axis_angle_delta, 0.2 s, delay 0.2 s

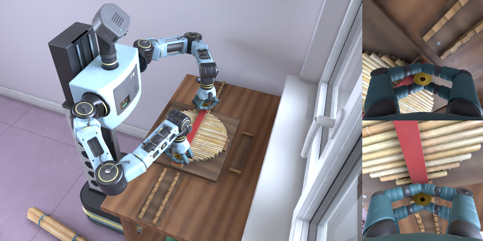R 403 -135 26, 0 -1 -100, 98 -19 0, 0, tips 19 -8 108, 19 5 107, -19 7 108, -19 -5 107. L 404 201 25, 0 1 -100, 70 71 1, 0, tips 19 5 107, 19 -7 108, -19 -4 107, -19 7 108. Base. Camera 711 -888 1048, -26 66 -70, 93 37 1

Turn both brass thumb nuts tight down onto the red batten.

right position: -0.1 0.0 0.2; rotation: 0.04 0.00 1.00 1.3; gripper: 2.6; thumb: 0.0 -1.2 0.1; index: 0.0 1.7 0.1; middle: 0.0 1.3 0.1; ring: 0.0 -1.6 0.1
left position: 0.0 0.0 0.2; rotation: -0.12 -0.10 0.99 1.3; gripper: 2.7; thumb: 0.0 1.6 0.3; index: 0.0 -1.5 0.2; middle: 0.0 -1.8 0.2; ring: 0.0 1.4 0.2
base: 0.0 0.0 0.0
